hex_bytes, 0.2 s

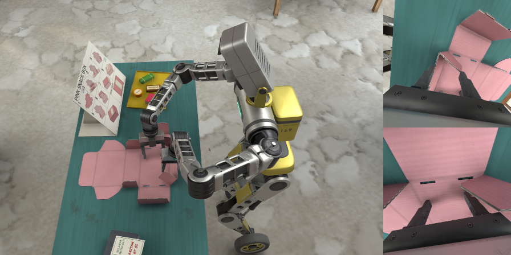R -190 1405 960, 5 95 -31, 99 0 16, 79. L -104 1338 839, -22 97 -5, -96 -22 -15, 60. Base. Camera 1422, -1 78 62, 100 1 0

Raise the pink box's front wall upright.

80080080080080080046470E77B8889D78037F3923800800800
